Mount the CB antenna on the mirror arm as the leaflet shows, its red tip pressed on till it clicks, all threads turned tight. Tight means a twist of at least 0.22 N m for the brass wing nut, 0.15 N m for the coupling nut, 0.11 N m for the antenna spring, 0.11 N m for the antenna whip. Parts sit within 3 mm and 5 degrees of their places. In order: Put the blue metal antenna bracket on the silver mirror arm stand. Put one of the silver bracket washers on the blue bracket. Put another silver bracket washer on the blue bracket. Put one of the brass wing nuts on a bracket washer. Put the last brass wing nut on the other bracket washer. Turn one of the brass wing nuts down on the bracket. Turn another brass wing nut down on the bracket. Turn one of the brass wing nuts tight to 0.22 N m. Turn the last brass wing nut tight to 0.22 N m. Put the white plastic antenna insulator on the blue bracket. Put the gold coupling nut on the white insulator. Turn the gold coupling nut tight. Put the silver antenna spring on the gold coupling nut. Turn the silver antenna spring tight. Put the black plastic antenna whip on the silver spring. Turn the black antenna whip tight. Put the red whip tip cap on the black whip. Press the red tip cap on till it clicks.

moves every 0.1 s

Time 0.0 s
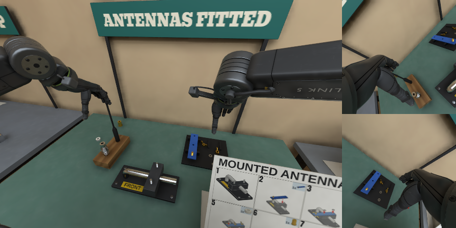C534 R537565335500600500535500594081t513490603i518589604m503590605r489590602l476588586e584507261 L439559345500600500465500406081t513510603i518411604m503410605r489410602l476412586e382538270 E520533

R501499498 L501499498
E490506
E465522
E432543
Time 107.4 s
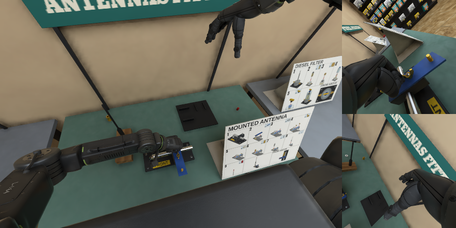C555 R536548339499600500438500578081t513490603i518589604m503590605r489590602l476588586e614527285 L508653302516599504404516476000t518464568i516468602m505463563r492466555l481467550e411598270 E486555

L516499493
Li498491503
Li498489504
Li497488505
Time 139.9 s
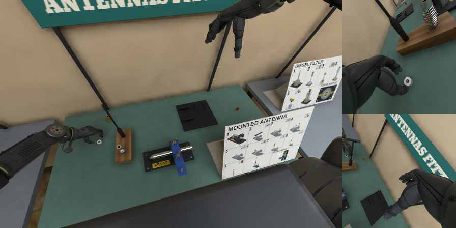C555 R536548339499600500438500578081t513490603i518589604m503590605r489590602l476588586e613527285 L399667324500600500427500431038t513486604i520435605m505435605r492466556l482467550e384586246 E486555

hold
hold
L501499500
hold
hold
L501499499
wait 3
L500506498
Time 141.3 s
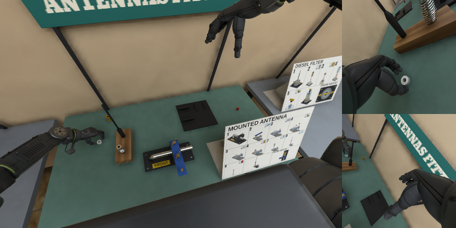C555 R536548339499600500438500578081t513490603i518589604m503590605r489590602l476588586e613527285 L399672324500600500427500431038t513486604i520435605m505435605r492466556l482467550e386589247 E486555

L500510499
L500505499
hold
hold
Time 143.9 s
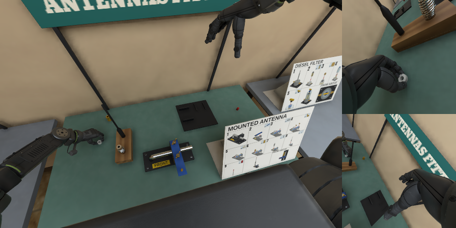C555 R536548339499600500438500578081t513490603i518589604m503590605r489590602l476588586e613527286 L399675324500600500427500431016t513476605i520447606m505449605r492467551l483467546e388591248 E486555

Lr500500498l500500498
L500498498
L499487496
L498474490500501500500r500499498l500499499e484481487
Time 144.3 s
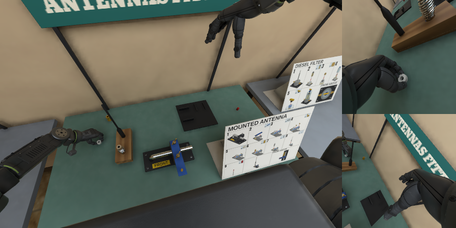C555 R536548339499600500438500578081t513490603i518589604m503590605r489590602l476588586e613527285 L399673323499600500427500431016t513476605i520446606m505449605r492467549l482467544e387590248 E486555

L496467474500502500500e476473473
L493469457500503500500e473469460
L493476442500503499500e475470452
L497482436500504499500e479470451
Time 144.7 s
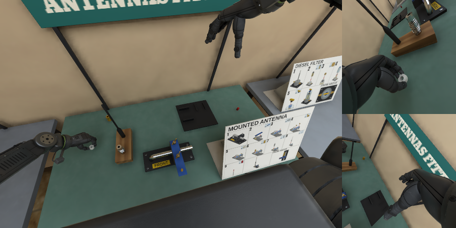C555 R536548339499600500437500578081t513490603i518589604m503590605r489590602l476588586e613527285 L397664310499600500425499433016t513476605i520446606m505449605r492466548l482466544e379581236 E486555

L512486439500504499500r499499499l500499499
L529487446500505499500
L546487457500505499500
L556487466499505499500
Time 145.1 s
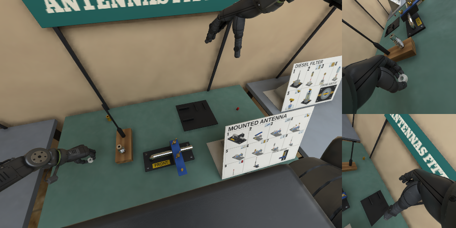C555 R536548339499600500438500578081t513490603i518589604m503590605r489590602l476588586e613527286 L406660294499600501422500437016t513476605i520446606m505449605r491465547l482465543e374572224 E486555

L563486475499505499500
L566486480500505499500
L568487484500505499500
L568487487500505499500
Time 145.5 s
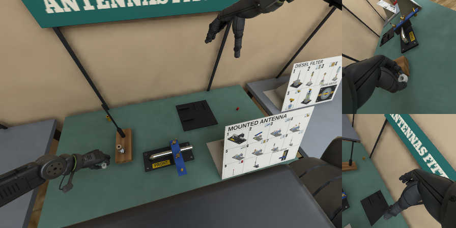C555 R536548339499600500438500578081t513490603i518589604m503590605r489590602l476588586e613527286 L427656287499600500419499442016t513476605i520446606m505449605r491465547l482465543e374571222 E486555

L568488490500505499500
L568487492500505500500
L568487493500505500500
L568487493500505499500
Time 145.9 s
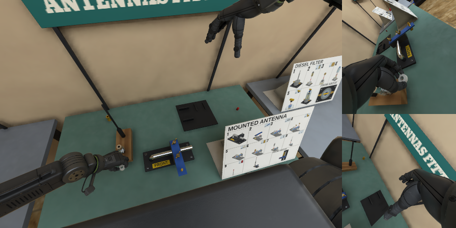C555 R536548339499600500438500578081t513490603i518589604m503590605r489590602l476588586e613527286 L449652285499600500415499447016t513476605i520446606m505449605r491465547l482465543e377579227 E486555

L568487494501505499500
L568487493500505499500
L568487494501505500500e531540533
L568487494500505500500
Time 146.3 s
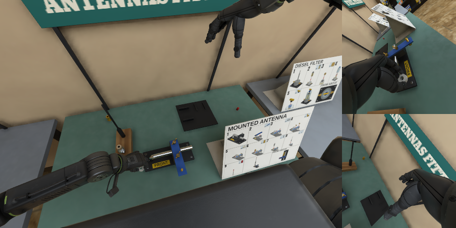C555 R536548339499600500438500578081t513490603i518589604m503590605r489590602l476588586e613527286 L471648283499600500412500452016t513476605i520446606m505449605r491465547l482465543e384592236 E486555

L568486495501505500500
L567485496500504499500
L567484497500504499500
L566484498500504499500t500491498r500499499
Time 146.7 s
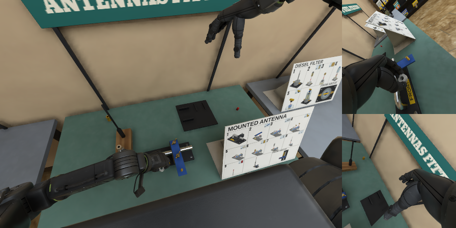C555 R536548339499600500438500578081t513490603i518589604m503590605r489590602l476588586e613527286 L493643282500600500410500456016t513476605i520446606m505449605r491465547l482465543e399604248 E486555

L564491499500504500500
L559499500501503500500
L543512500501503500500
L525520500
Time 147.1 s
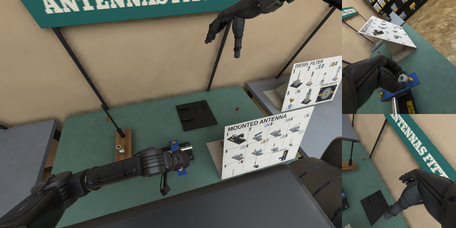C555 R536548339499600500438500578081t513490603i518589604m503590605r489590602l476588586e612527285 L511644282499600500409499459016t513476605i520446606m505449605r491464547l482465543e416612257 E486555

L510519499
hold
hold
hold
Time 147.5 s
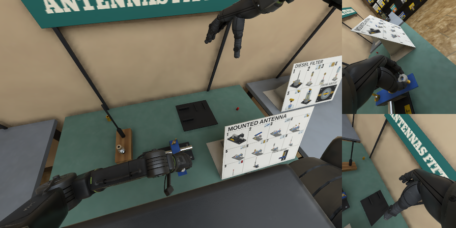C555 R536548339499600500437500578081t513490603i518589604m503590605r489590602l476588586e613527286 L513648282500600500408500460016t513476605i520446606m505449605r491464547l482465543e419614256 E486555

hold
hold
hold
hold
L498499498
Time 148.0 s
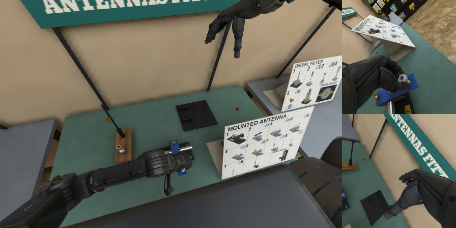C555 R536548339499600500438500578081t513490603i518589604m503590605r489590602l476588586e613527286 L513648282500600500408500460016t513476605i520446606m505449605r491464547l482465543e419614256 E486555

hold
L498500498
hold
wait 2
L499501499
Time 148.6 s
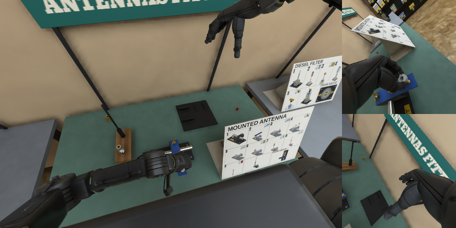C555 R536548339499600500438500578081t513490603i518589604m503590605r489590602l476588586e613527286 L512648282500600500408500460016t513476605i520446606m505449605r491464547l482465543e419614256 E486555

L499503500
L499505500
L499506499
L499507499
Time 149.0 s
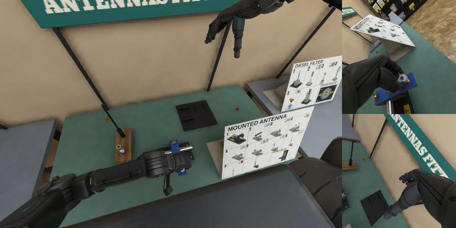C555 R536548339499600500438500578081t513490603i518589604m503590605r489590602l476588586e613527286 L512649282500600500408500460016t513476605i520446606m505449605r491464547l482465543e419614255 E486555

L499508498
L499508499
L499508499
L499508499
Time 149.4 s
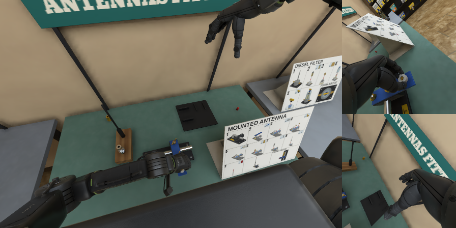C555 R536548339499600500438500578081t513490603i518589604m503590605r489590602l476588586e613527286 L512652282500600500408500460016t513476605i520446606m505449605r491464547l482465543e419614255 E486555

L499508499
hold
L499503499
hold
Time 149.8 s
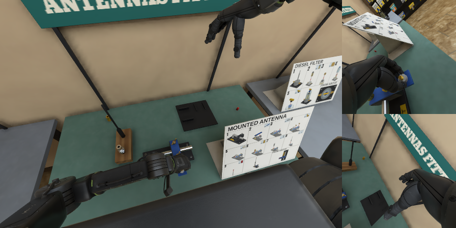C555 R536548339499600500438500578081t513490603i518589604m503590605r489590602l476588586e613527286 L512654282500600500408500460016t513476605i520446606m505449605r491464547l482465543e419615254 E486555

hold
hold
Lt500493498m500502499
Lt500498500i500501500m500501500
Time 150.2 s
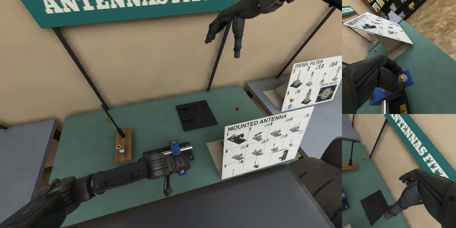C555 R536548339499600500438500578081t513490603i518589604m503590605r489590602l476588586e613527286 L512654282500600500408500460017t512476605i520446606m505448605r491464547l482465543e419615254 E486555

Lt500501500i500499500m500499500
Lt500501500i500499500m500499500
Lt500502500i500498500m500498500
Lt500502500i500497500m500497500
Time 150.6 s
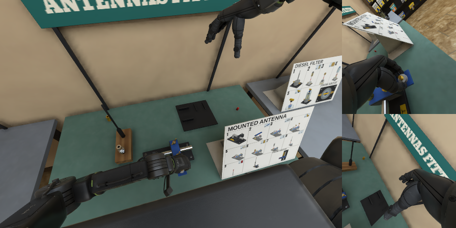C555 R536548339499600500438500578081t513490603i518589604m503590605r489590602l476588586e613527286 L512654282500600500408500460020t512479605i520445606m505446605r491464547l482465543e419615254 E486555

Lt500505500i500494500m500493500r500501501l500500501
Lt500508500i500491500m500490500r500503503l501502502
Lt500506500m500491500r500501505l500502504
Lr500501504l500501503
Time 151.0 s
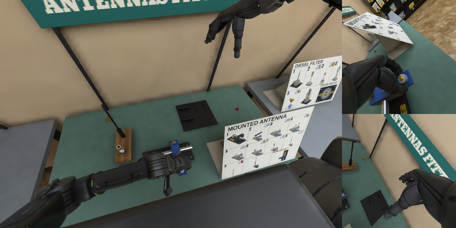C555 R536548339499600500438500578081t513490603i518589604m503590605r489590602l476588586e613527286 L512654282500600500408500460036t512485605i520436606m505436605r492466550l482467545e419615254 E486555

Ll500500502
Lr500499503l500500501
Lr500500504l500500501
Lr500499503l500500501
Lr500500502l501500501
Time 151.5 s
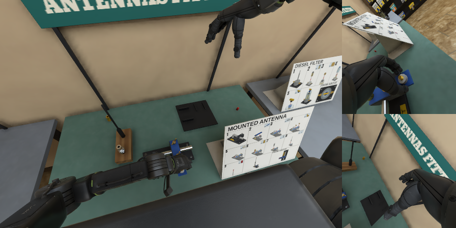C555 R536548339499600500438500578081t513490603i518589604m503590605r489590602l476588586e613527286 L512654282500600500408500460038t512486605i520435606m505435605r492466555l482467547e419615254 E486555

Lr500500501l501500501
L500500499500499500500l500500501
Ll500500501
L499496499l500500502
L496478501500499500500e497494510
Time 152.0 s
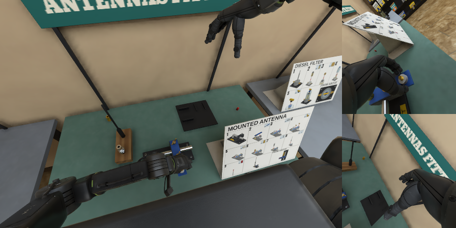C555 R536548339499600500438500578081t513490603i518589604m503590605r489590602l476588586e613527286 L512654282500600500409500459038t512486605i520435606m505435605r492466556l482467549e419615254 E486555

L493459505500498500500e494489516
L486444511500495500500e490483522
L479439517500494500500e483471532
L473439523500492500500e475456541
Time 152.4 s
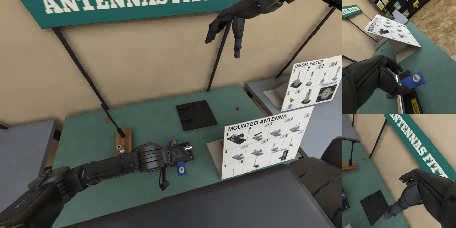C555 R536548339499600500438500578081t513490603i518589604m503590605r489590602l476588586e613527286 L508637287500600501411500454038t512486605i520435606m505435605r492466556l482467550e416610260 E486555

L470440526500491500500e469441545
L468441528500490500500e467431542
L466442529499490500500e466426534
L465445531499490500500e467426524
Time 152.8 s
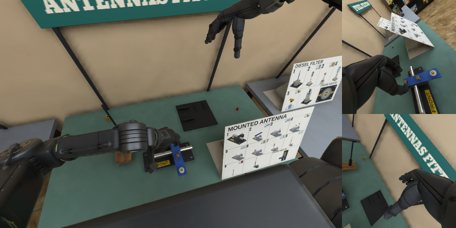C555 R536548339499600500438500578081t513490603i518589604m503590605r489590602l476588586e613527285 L498618296500600501416500445038t512486605i520435606m505435605r492466556l482467550e406590273 E486555

L462447532499489500500e468431512
L459451535500488500500
L455456537500488500500
L452462538500488500500
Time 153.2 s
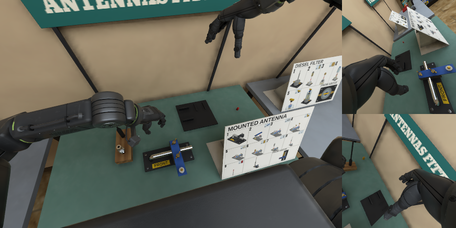C555 R536548339499600500438500578081t513490603i518589604m503590605r489590602l476588586e613527285 L484602308500600500424500435038t512486605i520435606m505435605r492466556l482467550e395570275 E486555

L450467539500488500500
L447473541500488500500
L446479542500488500500
L444485542500488500500
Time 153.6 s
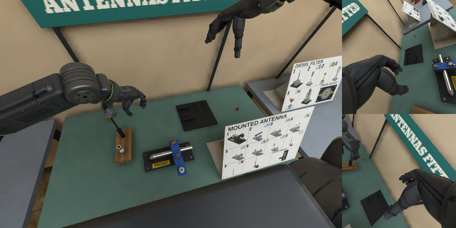C555 R536548339499600500438500578081t513490603i518589604m503590605r489590602l476588586e613527285 L467594322500600500434500425038t512486605i520435606m505435605r492466556l482467550e388564269 E486555

L443490542501488500500
L442496542501487500500e491494488
L442501542501487501500e493495491
L442507541501487501500e496500494
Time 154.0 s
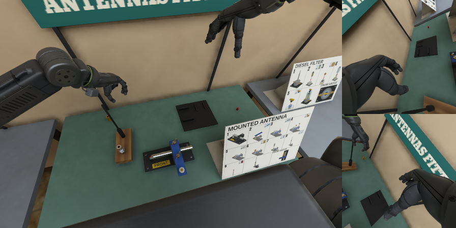C555 R536548339499600500438500578081t513490603i518589604m503590605r489590602l476588586e613527285 L449593336500600500445500417038t512486605i520435606m505435605r492466556l482467550e384561264 E486555

L443513540501488501500e499505497
L444521538501488500500e501511498
L446529535500488500500
L449538531501488501500
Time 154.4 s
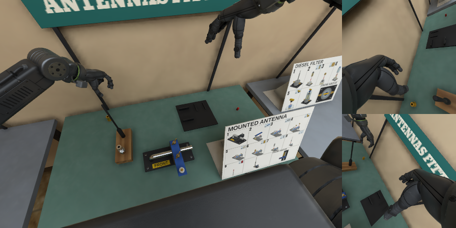C555 R536548339499600500438500578081t513490603i518589604m503590605r489590602l476588586e613527285 L431600349501600499457500410038t512486605i520435606m505435605r492466556l482467550e384564263 E486555

L453546527501488501500
L458553522501488501500
L463559518501488501500
L469563514500489501500
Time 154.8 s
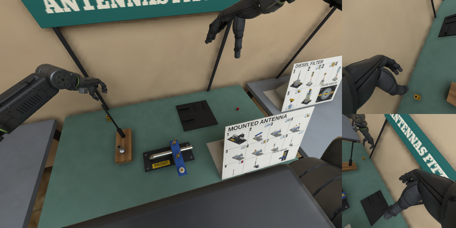C555 R536548339499600500438500578081t513490603i518589604m503590605r489590602l476588586e613527285 L417617357501600500469500405038t512486605i520435606m505435605r492466556l482467550e386570264 E486555

L472566511500489501500
L475567509501490501500e515524507
L476568508501490501500
L479569507501491501500
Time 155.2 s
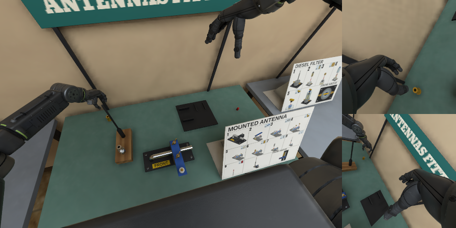C555 R536548339499600500438500578081t513490603i518589604m503590605r489590602l476588586e613527285 L408638361501600500480500402038t512486605i520435606m505435605r492466556l482467550e390578266 E486555

L481569506501491501500
L486565504501493501500
L491556502501495501500
L497538500
